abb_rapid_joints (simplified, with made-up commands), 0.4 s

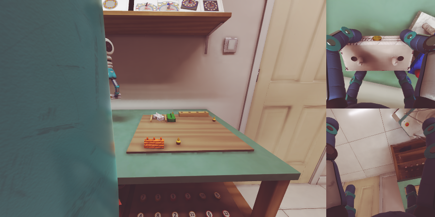R joints 20 146 6 100 -30 102 106, 273 -390 1247, 0 0 -100, 0 100 0, 126, tips 0 -73 123, 72 0 123, 0 72 123, -72 0 123. L joints 63 135 -92 100 118 -67 6, 169 689 953, 0 -1 -100, -82 -57 1, 70, tips 0 42 123, 41 0 123, 0 -41 123, -40 0 123. Torso joints 398. Base. Head 60 16. Camera 124 81 1037, 49 83 -27, 86 -51 0
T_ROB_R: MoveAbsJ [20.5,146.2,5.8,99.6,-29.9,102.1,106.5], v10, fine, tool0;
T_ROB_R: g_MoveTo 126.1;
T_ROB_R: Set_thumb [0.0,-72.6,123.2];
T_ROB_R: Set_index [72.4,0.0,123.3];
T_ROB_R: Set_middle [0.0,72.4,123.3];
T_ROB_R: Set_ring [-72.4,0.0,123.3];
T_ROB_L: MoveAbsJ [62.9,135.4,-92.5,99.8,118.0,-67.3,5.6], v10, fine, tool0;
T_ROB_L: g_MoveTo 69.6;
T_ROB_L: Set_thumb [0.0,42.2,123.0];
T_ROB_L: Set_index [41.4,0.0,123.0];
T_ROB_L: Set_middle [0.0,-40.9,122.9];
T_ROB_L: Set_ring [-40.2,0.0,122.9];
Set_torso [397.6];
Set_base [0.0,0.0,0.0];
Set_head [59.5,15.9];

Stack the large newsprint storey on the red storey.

T_ROB_R: Set_ring [-72.3,0.0,123.3];
T_ROB_L: MoveAbsJ [66.0,141.3,-100.3,89.5,121.6,-71.3,-22.9], v300, fine, tool0;
T_ROB_L: g_MoveTo 55.0;
T_ROB_L: Set_thumb [0.0,30.6,121.2];
T_ROB_L: Set_index [24.7,0.0,119.8];
T_ROB_L: Set_middle [0.0,-24.8,119.8];
T_ROB_L: Set_ring [-24.7,0.0,119.8];
Set_base [-0.1,0.0,0.0];
Set_head [59.4,16.0];
